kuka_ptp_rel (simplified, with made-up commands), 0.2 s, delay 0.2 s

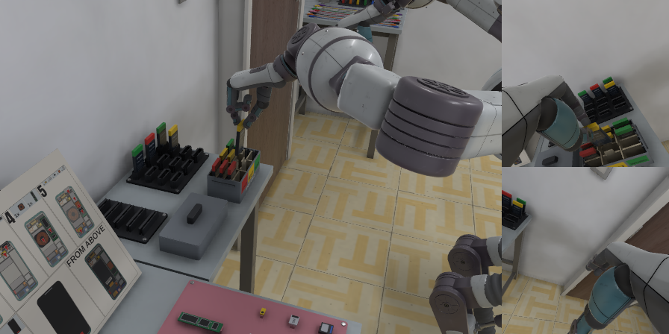R joints 140 36 -81 129 73 -98 91, 601 -5 240, 0 0 -100, 100 0 0, 119, tips 21 -14 152, 30 130 154, 6 130 155. L joints 3 108 37 127 58 -71 82, 689 404 188, 16 6 -99, -90 -40 -17, 0, tips 21 -45 153, 24 -70 155, 9 -55 79. Torso joints 285. Base. Camera 84 1313 738, 45 -72 -53, -83 -55 4

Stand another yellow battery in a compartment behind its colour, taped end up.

R: PTP_REL {A1 -0.04, A2 -0.03, A3 -0.04, A4 -0.10, A5 -0.04, A6 0.04, A7 -0.06}
L: PTP_REL {A1 -0.73, A2 -0.17, A3 -0.49, A4 0.20, A5 -1.11, A6 0.50, A7 0.67}
